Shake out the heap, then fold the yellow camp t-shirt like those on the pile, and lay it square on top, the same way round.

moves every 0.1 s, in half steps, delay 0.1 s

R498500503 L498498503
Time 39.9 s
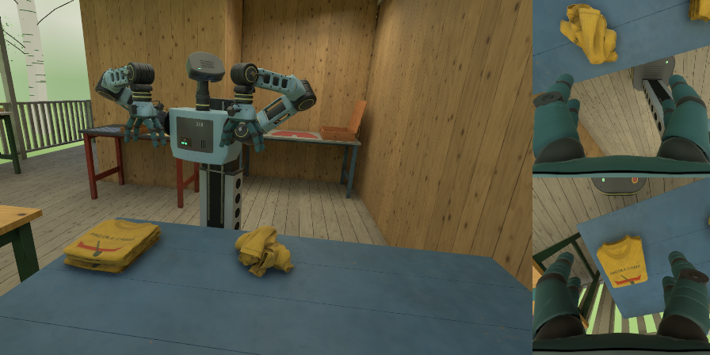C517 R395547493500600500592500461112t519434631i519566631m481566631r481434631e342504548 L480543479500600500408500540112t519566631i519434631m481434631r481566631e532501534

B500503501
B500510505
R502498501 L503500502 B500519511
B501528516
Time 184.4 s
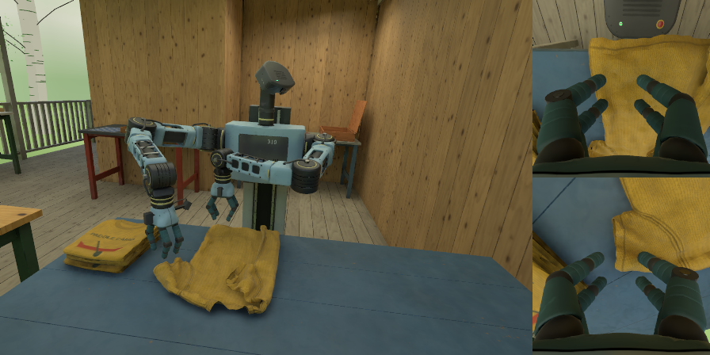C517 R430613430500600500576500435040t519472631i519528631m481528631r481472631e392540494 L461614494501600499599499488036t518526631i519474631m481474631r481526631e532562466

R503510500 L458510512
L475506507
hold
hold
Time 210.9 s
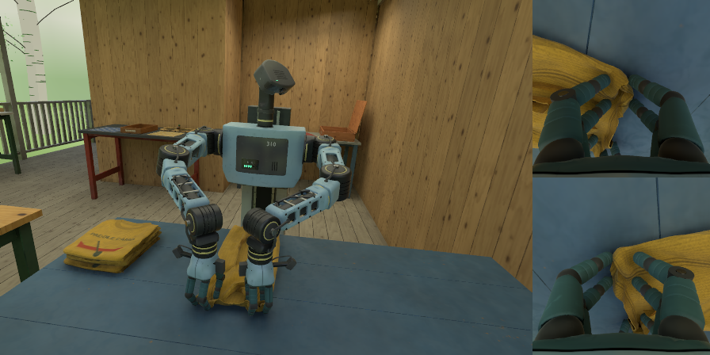C517 R466628399500600500535500594022t519484631i519522631m481522631r481481631e428556463 L500628396500600501520501402019t518515631i519480631m481479631r481517632e553561449

R501506508t500506500i500494500m500495500r500505500 L500504507t500494500i500505500m500505500r500494500
Rt500506500m500495500r500505500 L500506507t500494500i500505500m500499500r500494500
R501504506t500506500i500495500m500495500r500505500 L501506506t500494499i500505500m500498500r500493499
R501504506t500506499i500495500m500495500r500505500 L501506506t500493499i500505500r500493499
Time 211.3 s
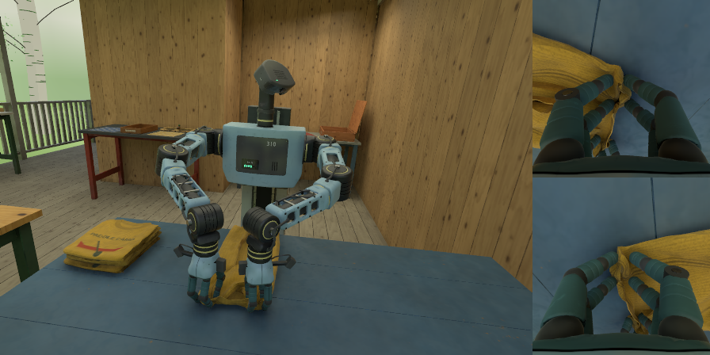C517 R467628400500600500535500594011t519490632i519517631m481517631r481486631e427556463 L500628397500600500520500402008t518509632i519484631m481484631r481511632e554561449

R503506507t500507499i500495500m500495500r500506500 L500504507t500493499i500505500r500493499
R501506508t500507499i500494500m500495500r500506500 L500504507i500501500r500494500
Ri500494500m500495500r500506500 L500506507t501499499r500494499
R501504506t500501499i500499500m500495500r500506500 L500506507t501496498i500504499m500501500r500497498
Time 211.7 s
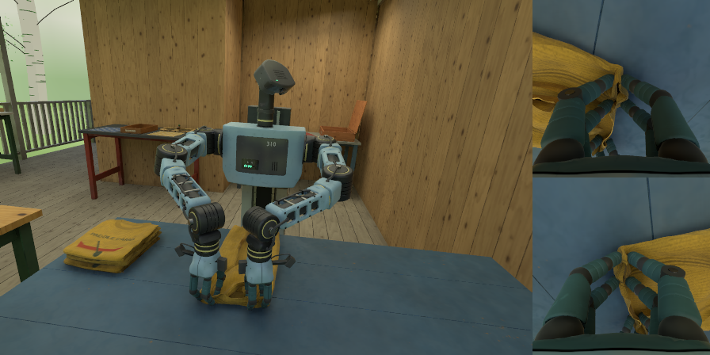C517 R467628401500600500535500594004t519494632i519514631m481513631r481492632e426556464 L500628398500600500520500402003t518505632i519486632m481482631r481506632e554561449

Rm500499499r500507499 Lt501484491i500523489m500521491r500479487
R499506504t500511495i500487495m500489495r500512494 L499504504t500473482i500538476m500537479r500465472
Rt500523488i500470484m500472484r500529481 Lt500467475i500545464m500542469r500460462
Rt500532478i500457468m500459469r500540465 Lt500468476i500544465m500540470r500461463
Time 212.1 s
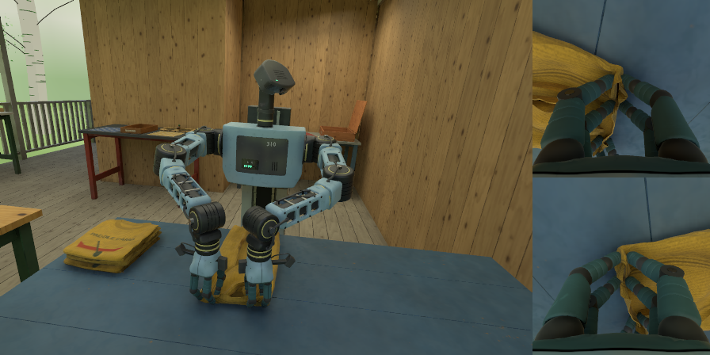C517 R467628401500600500535500594003t518494632i519513632m481512631r481494632e426556464 L499628398500600500520500402002t518504631i519487631m481486629r481502630e555561449

Rt500533475i500455464m500457465r500542461
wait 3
R499492504499498502500 L500492503497504500500
R500480507497496500500 L501478506497508500500
R500462510497494500500 L502460511496514502500
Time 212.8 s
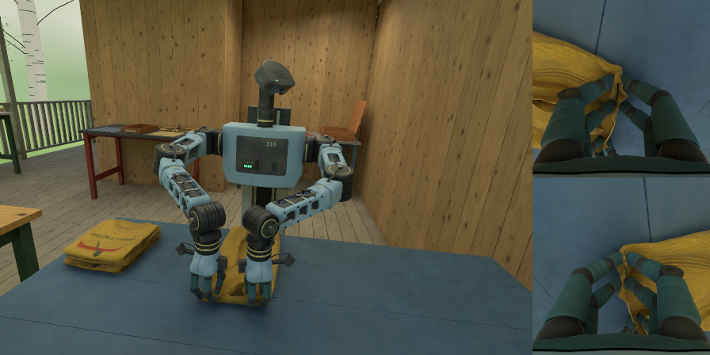C517 R467627402500600500535500594000t518496632i519513631m481511631r481495631e426555464 L499628398500600500519500402001t518504631i519487631m481486629r481502630e555561449

R501448516494492501500 L504446515494516501500
R501442523493492500500 L505440521492518501500
R501442527490492500500 L504442525491516503500
R502444533490490500500 L505444531489514502500
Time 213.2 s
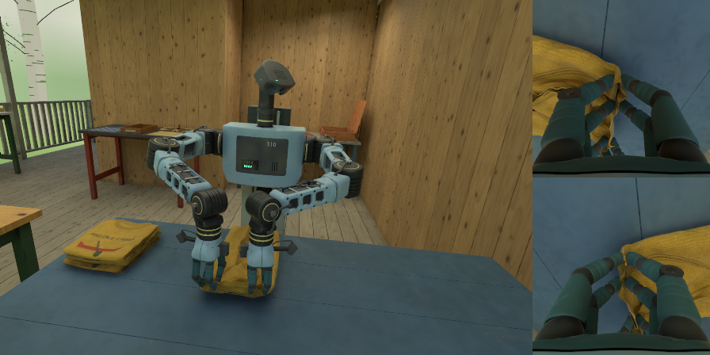C517 R468619404500600496530504595000t518496632i519512631m481511631r481495631e421551465 L500619401499600496509496401001t518504631i519487631m481486629r481502630e561558449

R503446538488490499500e459462517 L505446538488512504500
R504448544488490499500 L508448545488510504500
R505452549486490500500 L508454552488510504500e548476509
R504460554486490500500 L507462553488510504500e545478509
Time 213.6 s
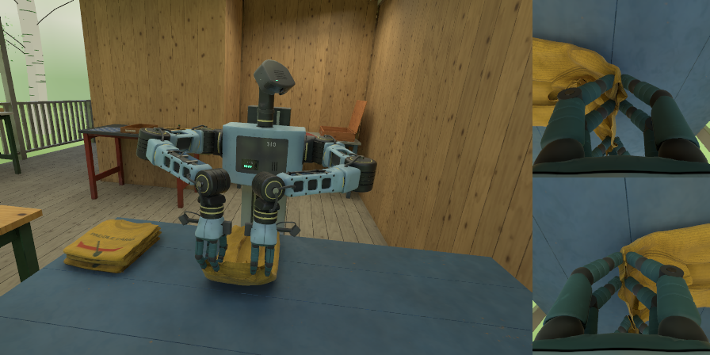C517 R468609411500599488524512596000t518496632i519512631m481511631r481495631e413544468 L501609407496599488502488401001t519504631i519487631m481486629r481502630e569553450

R506468555486490500500 L506470555486510502500
R506476558486490500500 L507476556485510504500
R508482559486490500500 L508482559485510504500
R506486558486490500500 L509486557485510504500
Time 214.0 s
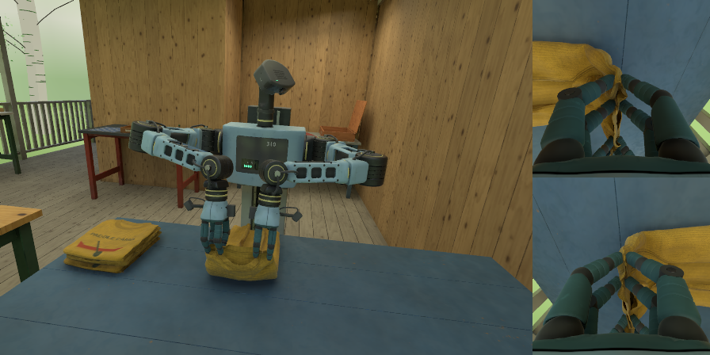C517 R469603420502598478518521596000t518496632i519512631m481511631r481495631e405540472 L502603417493597478496478403001t519504631i519487631m481486629r481502630e578550452

R506490555486492500500 L507490553486508502500
R504494544490494500500 L505494545489506502500
R502498533493496500500 L503498534493504500500
R502500518 L502500518497504500500
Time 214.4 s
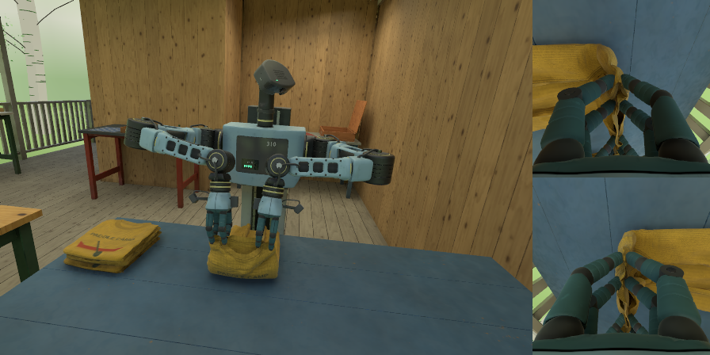C517 R470602429503595470514530594000t518496632i519512631m481511631r481496631e400538476 L503602425490595470492469405001t519504631i519487630m481486629r481502630e584549454

L501500508
R500500503500498500500
hold
R500498503
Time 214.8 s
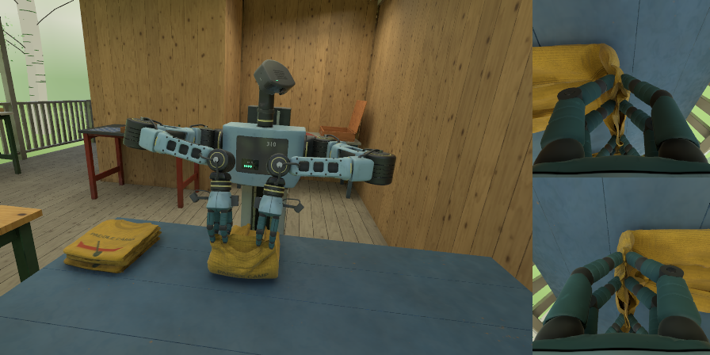C517 R470602430503595469513531594000t518496632i519512631m481511631r481496631e399538477 L503602427489595470491469405001t519504631i519487630m481486629r481502630e585549455

B499500500
B493500500
B482500500
B469500500
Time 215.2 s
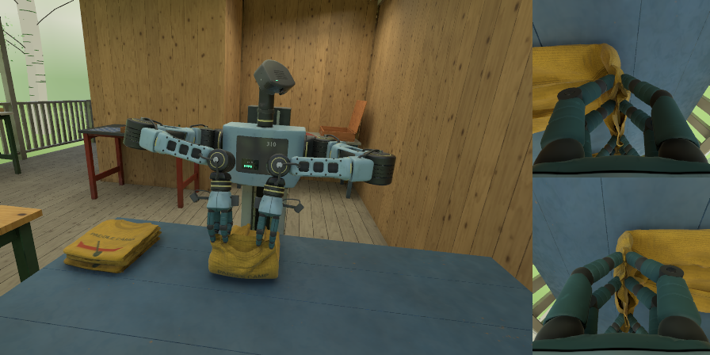C517 R470602432503595469513530595000t518496632i519512631m481511631r481496631e399538478 L503602428489595471491470405001t519504631i519487630m481486629r481502630e585549456

B457500499
B448500499
B442500500
B438500500
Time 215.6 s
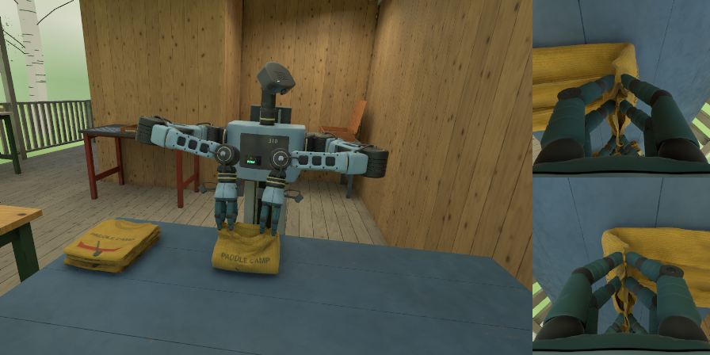C517 R473601453503595469513531594000t518496632i519512631m481511631r481496631e401538496 L506602449489595470491469405001t519504631i519487630m481486629r481502630e587549473

B438500499
B441500499
B446500500
B454501500
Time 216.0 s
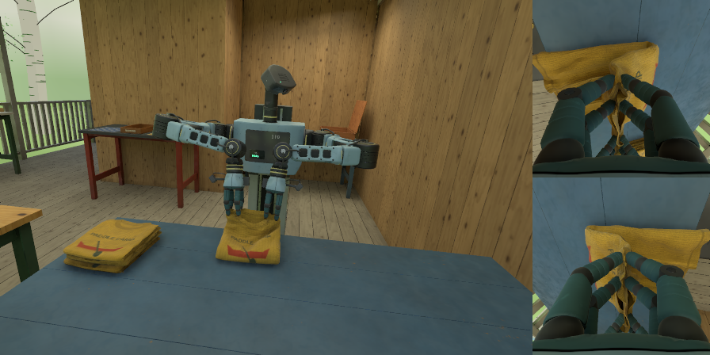C517 R476602479503595469513531594000t518496632i519512631m481511631r481496631e404538523 L509602476489595470491469405001t519504631i519487630m481486629r481502630e590549500

B465501499
B477500499
B489500500
hold
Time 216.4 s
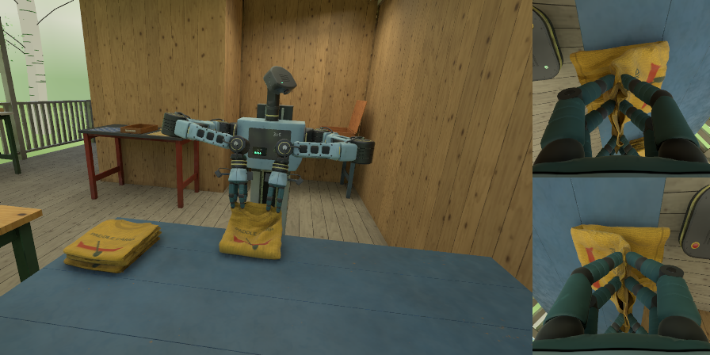C517 R477601493503595469513531594000t518496632i519512631m481511631r481496631e406538539 L510602489489595470491469405001t519504631i519487630m481486629r481502630e592549516

hold
hold
hold
hold
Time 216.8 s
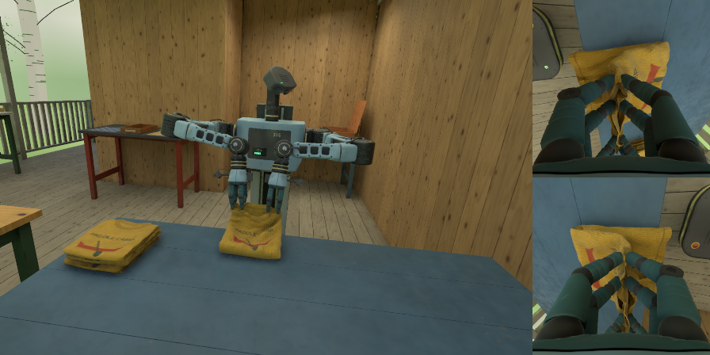C517 R477602492503595469513530594000t518496632i519512631m481511631r481496631e406538539 L510602488489595470491469405001t519504631i519487630m481486629r481502630e592549516

hold
hold
R501506506496500499500 L501506506494500501500
R501514513490498500500 L502514514490502500500
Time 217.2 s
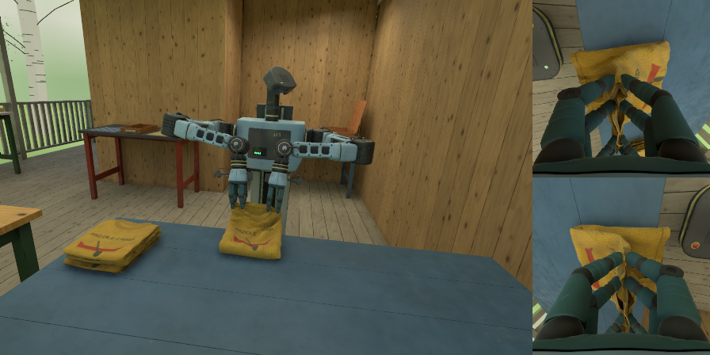C517 R477602493503595469513531594000t518496632i519512631m481511631r481496631e406538540 L510602489489595470491469405001t519504631i519487630m481486629r481502630e592549516

R502524521483498500500 L505522521483502503500
R503530527477496501500 L504530525479502505500
R503534527476496500500 L504534525477502506500
R503536527476496500500 L504534525475502504500m500539471
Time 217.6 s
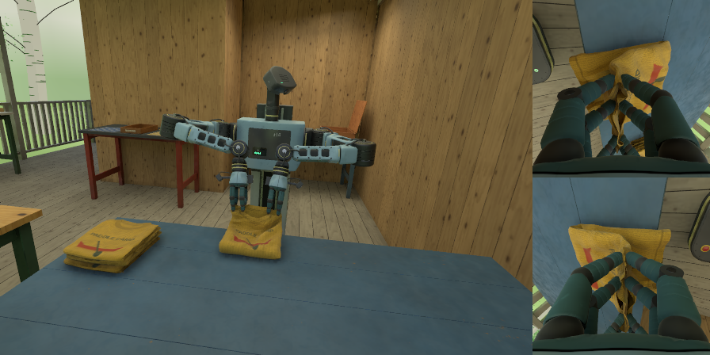C517 R478606496503591459511541591000t518496632i519512631m481511631r481496631e405539540 L511606492487591460491459409001t519504631i519487630m481487629r481502630e594551517

R501536523476498500500 L504534522475502504500
R502534521474498502500 L504534522476504503500
R502532518474498502500 L503534519476502503500i500543466
R503532517474498502500 L503534517475502504500
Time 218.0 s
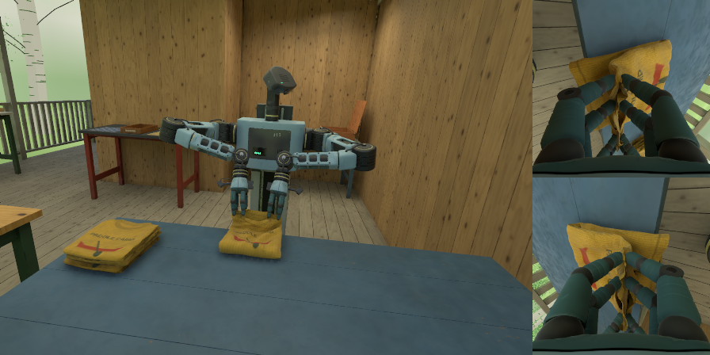C517 R478613499504583445510555583000t518496632i519512631m481511631r481496631e404543540 L512613495484583447490445417001t519505631i519488630m481487629r481502630e596555518

R501532516474498502500 L501532516475502504500
R500530514474498502500 L502530514475502504500
R499528512477498501500 L502528511478502504500
R500524510480498501500 L501524508481500503500
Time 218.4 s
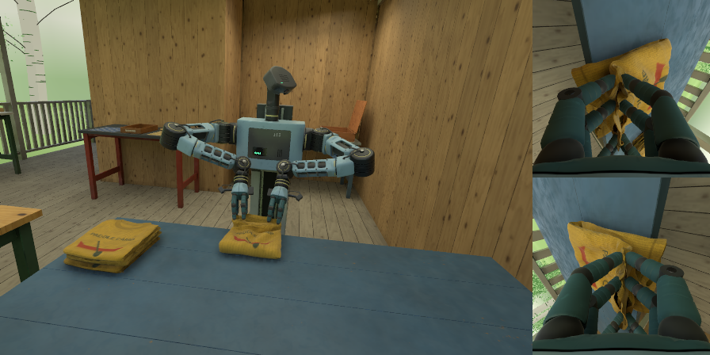C517 R478618501504574433508567574000t518496632i519512631m481511631r481496631e405549539 L512618497481574435491433426001t519505632i519488630m481487629r481502630e596560519

R500518507484500501500 L501518508483500503500
R501512506487500501500 L501512506486500502500
hold
R500502503
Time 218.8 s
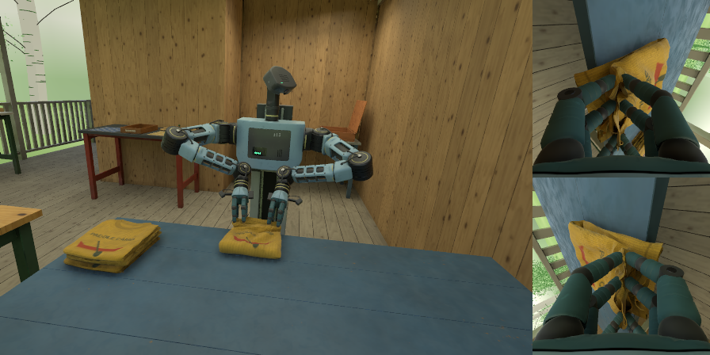C517 R478621502504567426508574567000t518496632i519512631m481511631r481496631e407553538 L512621498480567428493426433001t519505632i519488630m481487629r481502630e595564519

hold
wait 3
R498500499 L500500500
hold
hold
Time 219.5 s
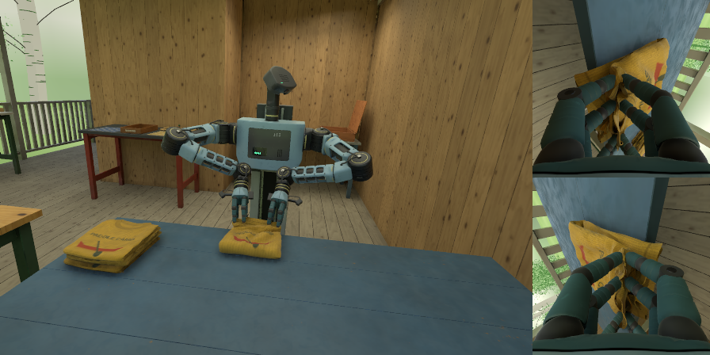C517 R478622502504567426508574567000t518496632i519512631m481511631r481496631e407554537 L512621498480566428493426434001t519505632i519488630m481487629r481502630e594565519

hold
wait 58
R501500506 L502500504
R501500508 L501500508
R501500513 L502500511503500500500
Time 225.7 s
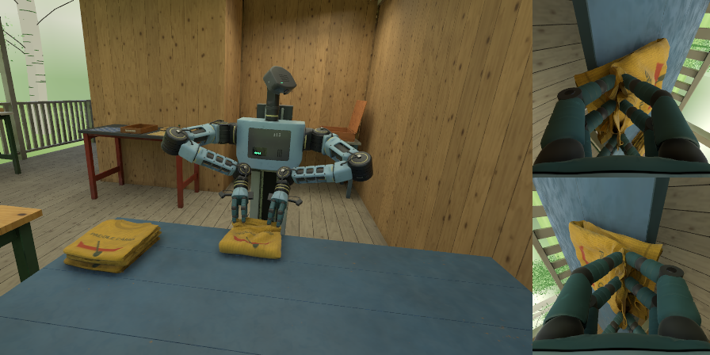C517 R478622502504567426508574567000t518496632i519512631m481511631r481496631e407554538 L512622498480566428493426434001t519505632i519488630m481487629r481502630e594565519

R501502516 L501502516
R500502517503500500500 L503502517503500500500
R500502517 L502502518503502500500
R501502516503500500500 L503502517
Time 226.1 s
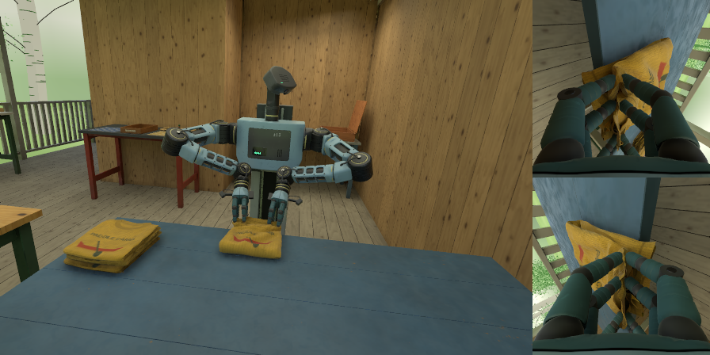C517 R478622505504567426508573567000t518496632i519512631m481511631r481496631e407554537 L513622501480568429492427432001t519505632i519488630m481487629r481502630e595565519

R501502516e505496496 L502502514503500500500
R501500513e504498498 L502500511
R501500508e501500498 L501500508501500498500
R501500506
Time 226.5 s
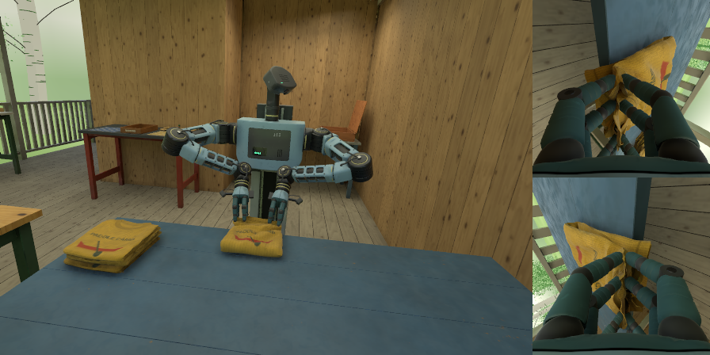C517 R479622507504568427508573568000t518496632i519512631m481511631r481496631e408554537 L513622503480569430492428431001t519505632i519488630m481487629r481502630e595566519

hold
L500498503
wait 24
R500496500 L500496500
R500492500t500525482i500463474m500464474r500534471 L500494500t500475482i500536475m500533479r500468473
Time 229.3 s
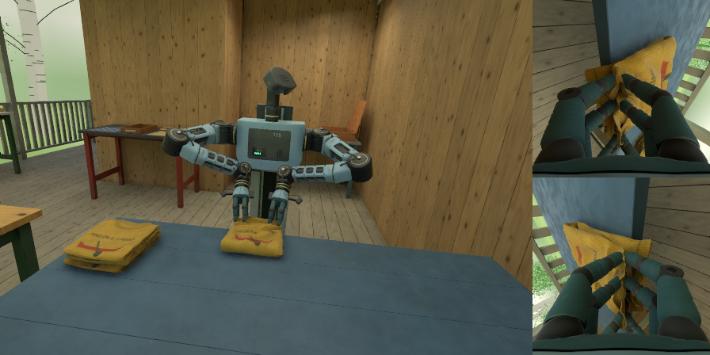C517 R479623507504568427508573568000t518496632i519512631m481511631r481496631e408554537 L513622503480569430491428431001t519505632i519488630m481487629r481502630e595566519

R500490500t500505494i500484491m500485491r500511490 L500490500t500495494i500516492m500514494r500491492
R498490499t500486499i500505500m500507500r500488499 L500490500t499513499i500494500m500495501r500514500
R498492499t500482500i500511501m500512501r500482500 L500492500t499516500i500489502m500491503r500520501
Rt500482501i500515502m500515502r500481501 Lt500517500i500486502m500487503r500521501
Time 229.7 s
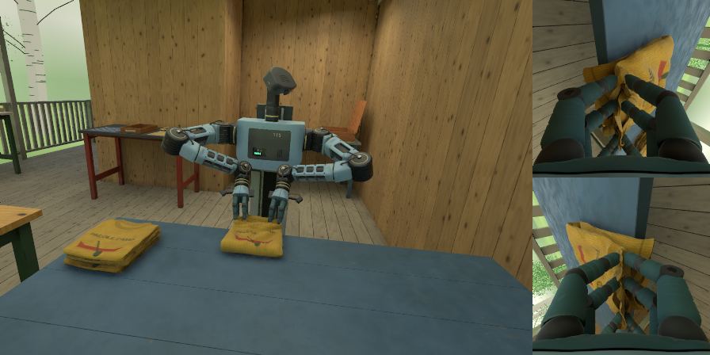C517 R479621507504568427508573568006t518489630i519511629m481511630r481491629e407554537 L513621503480569430491428431007t519511630i519488629m481487629r481507629e595565519

Rt500490500i500510501m500510501r500488501 Lt500509500i500490502m500491502r500513501
Rt500498500i500504500m500504500r500496500 Lt500502500i500496500m500497500r500504500
hold
Rt500502500m500499500r500501500 Li500501500
hold
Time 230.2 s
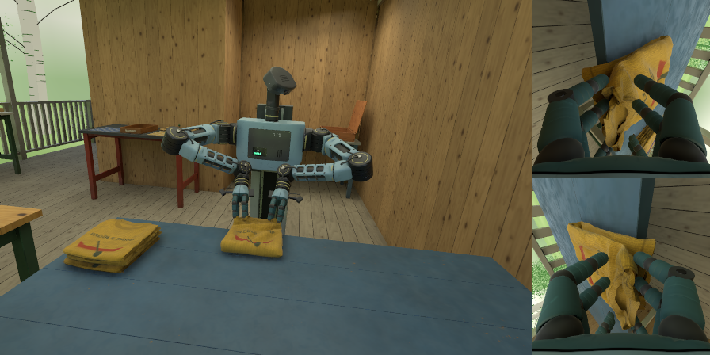C517 R479621507504568427508573568029t518477631i519523631m481523631r481477631e407553537 L513621503480569430491428431029t518522631i519477631m481478631r481523631e595565519

hold
B496500500
B483500501
R501498506500500500500 B468499501
R502494511500500500500 B458499502
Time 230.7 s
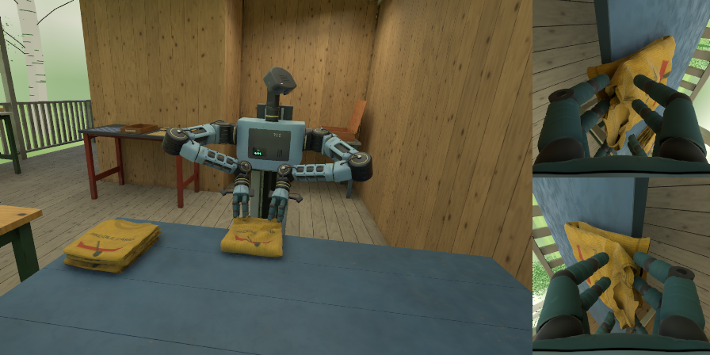C517 R479621510504569427508572569029t518478631i519522631m481522631r481478631e407553540 L514621506480569431492428431028t518522631i519478631m481478631r481522631e595565522

B458499502
B468499501
B485499501
R498506489
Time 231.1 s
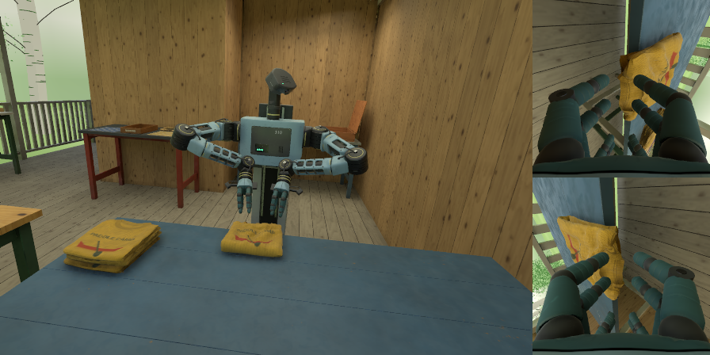C517 R481620529504568427507573568029t518478631i519522631m481522631r481478631e409553557 L516620525480568430492427432028t518522631i519478631m481478631r481522631e597565539

hold
hold
hold
hold
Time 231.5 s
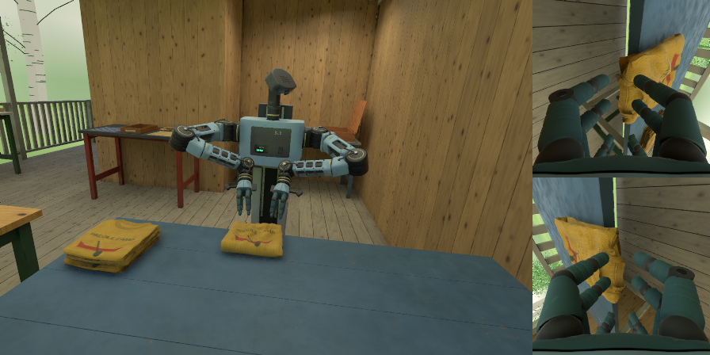C517 R481621526504569428507572569029t518478631i519522631m481522631r481478631e409553557 L515621522480569430492428431028t518522631i519478631m481478631r481522631e597565540

hold
hold
hold
hold
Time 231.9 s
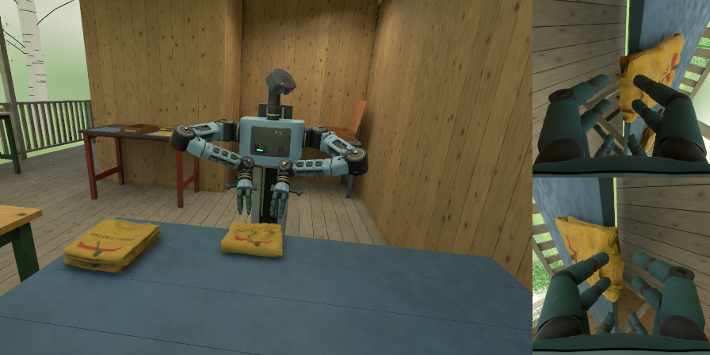C517 R481621527505569427507572569029t518478631i519522631m481522631r481478631e409553557 L516621523480569430492428431028t518522631i519478631m481478631r481522631e597565540

hold
hold
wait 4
R499502502494500501500t500492500i500507500m500508500r500492500 L499502502494500501500t500508500i500492500m500492500r500507500
R499506502490500500500t500480500i500519500m500520500r500481500 L500506500489500502500t500519500i500480500m500480500r500519500
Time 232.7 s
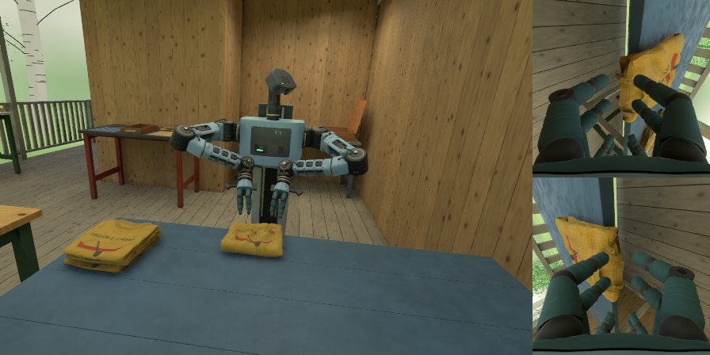C517 R481621527504569427507572569029t518478631i519522631m481522631r481478631e409553557 L516621523480569430492428431028t518522631i519478631m481478631r481522631e597565540

R500512500483500500500t500480500i500520500m500520500r500480500 L500512500483500503500t500520500i500480500m500480500r500520500
R501514498477500501500i500515500 L500514500478502504500
R501516498474500502500 L498516499475502504500
R501516498473500503500 L497516498473502503500r500503500
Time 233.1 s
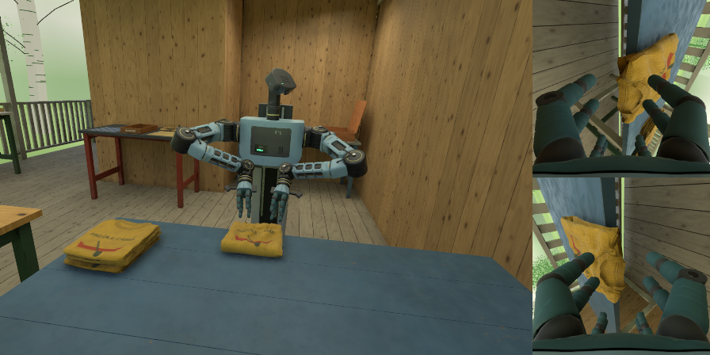C517 R481623526504562421507578562065t518458631i519540631m481540631r481460631e411556556 L515622523479562424493422438065t518541631i519460631m481460631r481540631e596568540

R500516497473498503500 L498516496473502503500
R499514494472498502500e516540499 L499516494473502503500
R500514493472498502500e508548506 L500514493472502505500
R500514493474500502500e502556514 L497512493472502505500
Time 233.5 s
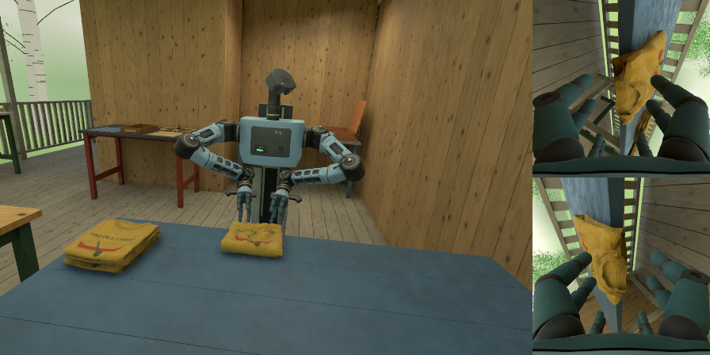C517 R481625525504548412505588548070t518457631i519543631m481542631r481457631e415562554 L515625521477548415494413452070t518543631i519458631m481457631r481543631e594572540

R499514492474500502500e500556517 L496512492473500503500e485530507
R499512492473500503500e499554519 L497514491473500503500e492540514
R498512489472500502500e501552520 L498514486473500503500e500544522
R499512484472500502500e501548520 L499512484473500503500e503544524
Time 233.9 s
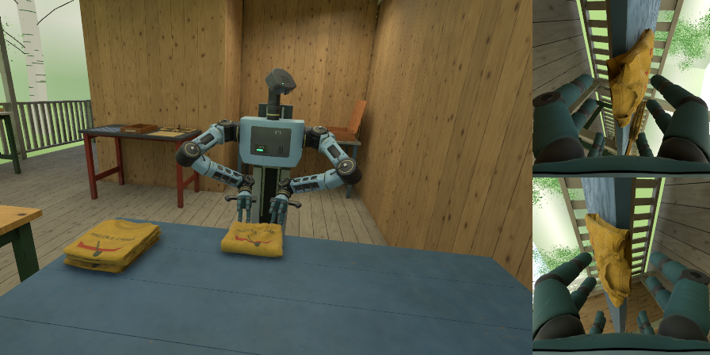C517 R481627523503533406504594533070t518457631i519543631m481542631r481457631e415572557 L514627519475532409496406467070t518543631i519457631m481457631r481543631e591577542

R498512482472500502500e502544521 L498510482473500503500e503542524
R498510482473500503500e501540520 L498510482473500503500e500538522
R498506479479500502500e500530517 L498506479479500502500e498524513
R497504473486500502500e495520514 L497504473484500501500
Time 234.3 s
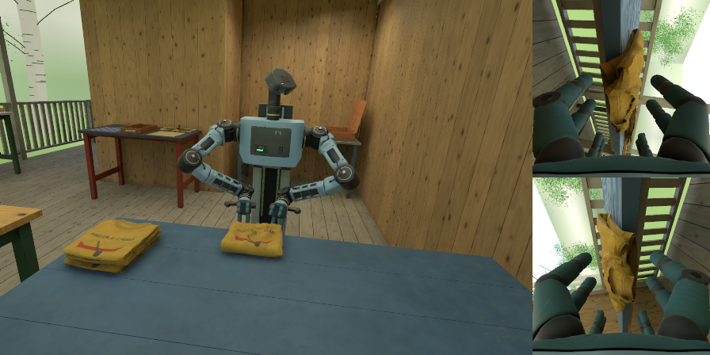C517 R481629519503516401502599516070t518457631i519543631m481543631r481457631e416581561 L514629516475516405498401484070t518543631i519457631m481457631r481543631e591585546

R496502468e491512513 L497502469
R495502465497500500500e487510515 L495502465
R495500465 L496500463497500500500
R495500465497500500500 L495498465
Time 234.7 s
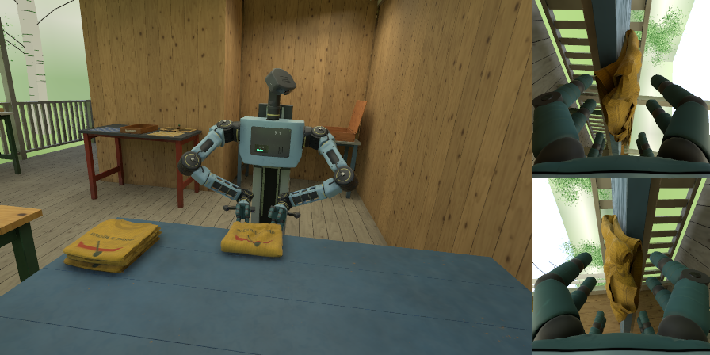C517 R480630514502510401501599510070t518457631i519543631m481543631r481457631e415584563 L513630510475510404499400490070t518543631i519457631m481457631r481543631e591586546

R497500473 L498498472
R498498479 L498498479
R498498489
hold
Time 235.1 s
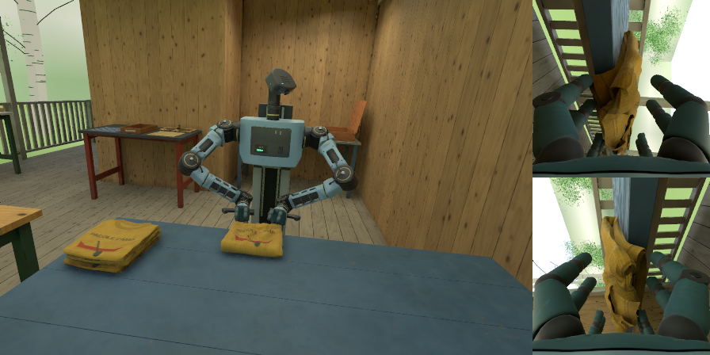C517 R479630508502509400501600509070t518457631i519543631m481543631r481457631e414584563 L513630504475508404499400491070t518543631i519457631m481457631r481543631e590585545

hold
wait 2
R502502501500502500500t500497500i500503500m500504500r500497500 L500504500500498500500t500503500i500497500m500497500r500503500
R502506501500504500500 L500506500500496500500
R502508501500506500500i500503500m500503500 L499508502500492500500i500497500
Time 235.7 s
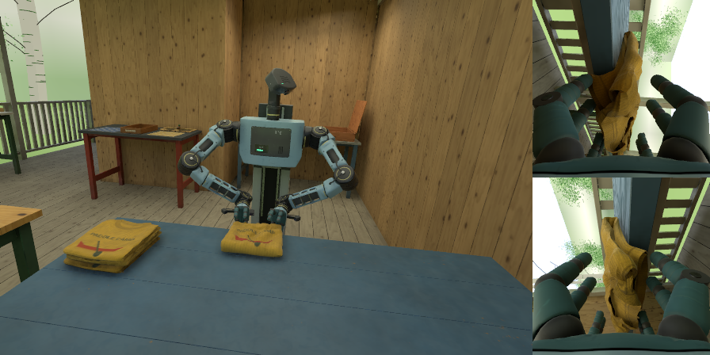C517 R479630507502509400501600509070t518456631i519543631m481543631r481457631e414583563 L513630504475509403499400491070t518544631i519457631m481457631r481543631e590585545

R500506500500508500500 L500506500500490500500
R501502496500508500500 L499504494500490500500
R501500488499508502500 L498502489498492499500
R500498483499508502500 L496500485500494497500
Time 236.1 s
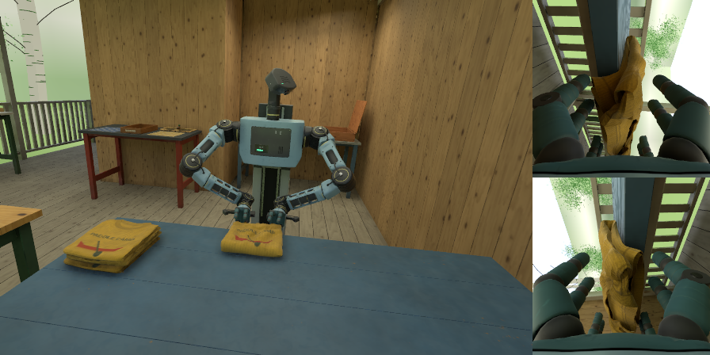C517 R479631507498509400501600509075t518454631i519546631m481546631r481455631e416585563 L513631503481509402500400491075t518546631i519455631m481455631r481545631e588587545

R499498484500506500500 L497498483501494498500
R500496490500504500500 L500496490
R500496500500504500500 L500494500500496500500
R500492507 L501492508
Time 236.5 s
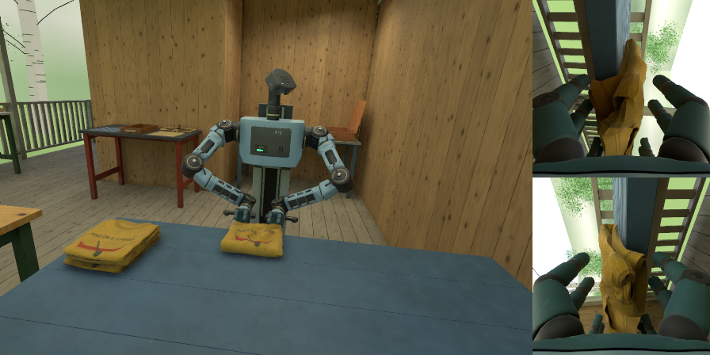C517 R479631504494509401501600509075t518454631i519546631m481546631r481455631e418586563 L512631500484509402499400491075t518546631i519454631m481455631r481545631e586588545

R501490513 L501490513
R502486511 L500486510
R501486508 L500486507
R500486503 L500486503
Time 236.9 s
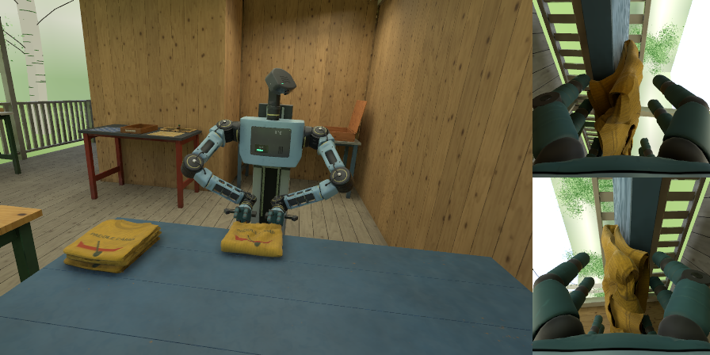C517 R479630505492509401501600509075t518454631i519546631m481546631r481454631e418586563 L512630501485509402499400491075t518546631i519454631m481455631r481545631e586587545

R499488502 L500488503
R500488500 L502488501
L502490501
R500494503
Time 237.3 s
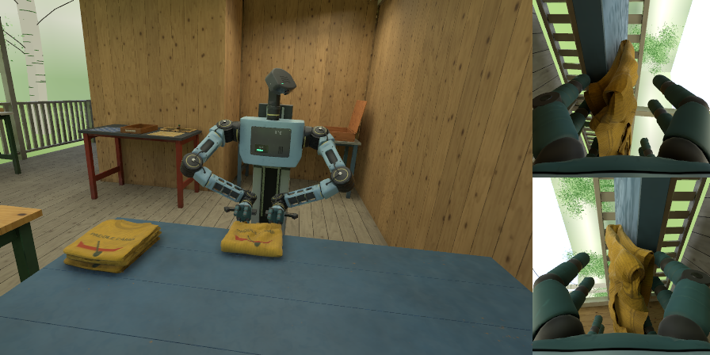C517 R479627505492509401501600509075t518454631i519546631m481546631r481454631e417585563 L512628502485509402499400491075t518546631i519454631m481455631r481545631e587587545

L499496502
hold
hold
hold
Rt500505500i500495500m500495500r500506500 Lt500495500i500505500m500506500r500495500
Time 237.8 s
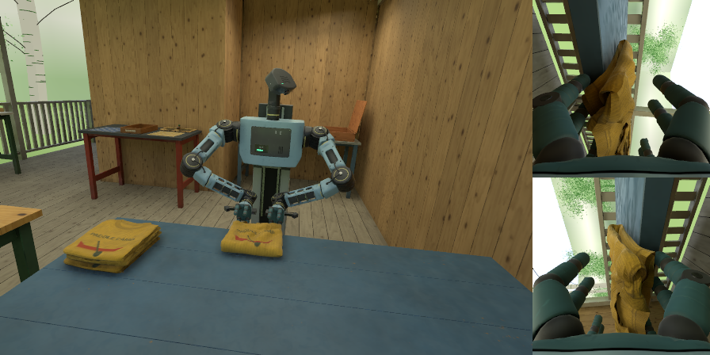C517 R479627506492509401501600509075t518454631i519546631m481546631r481454631e417585562 L512627502485509401499400491075t518546631i519454631m481455631r481545631e587586545

hold
Rt500505500i500495500 Lt500495500i500505500r500495500
Rt500505500i500495500m500495500r500505500 L500500503t500495500i500505500m500505500r500495500
Rt500505500i500495500m500495500r500505500 Lt500495500i500505500m500505500r500495500
